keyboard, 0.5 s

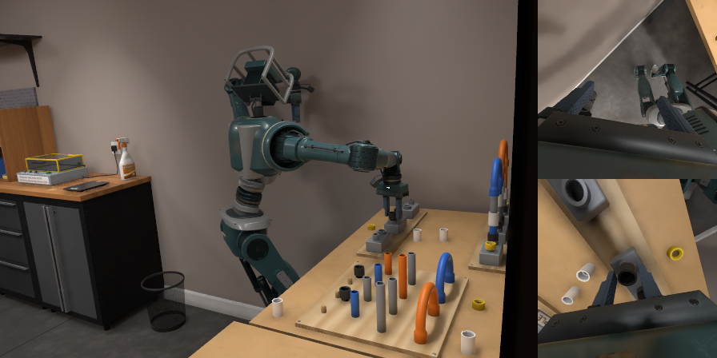R 427 513 1622, 0 100 -1, -65 1 76, 39. L 116 173 2141, 0 100 -1, 7 -1 -100, 110. Base. Camera 585, -2 21 98, 100 8 0

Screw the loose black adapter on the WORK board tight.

R> e2 x39
